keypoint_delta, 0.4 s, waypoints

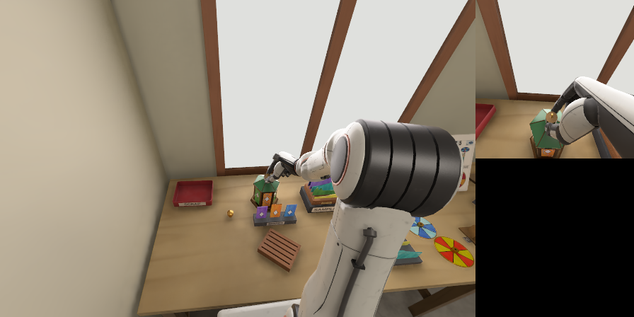R 141 642 641, -45 88 14, 22 -4 97, 11, tips 21 42 177, 22 88 178, 9 62 103, -14 57 91, -30 56 82. Base. Camera 819, 0 64 77, 100 0 0

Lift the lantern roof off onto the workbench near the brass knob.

R500482500502499511497500489t502520494i503480494m500500494r500500494l501501495 B500500500
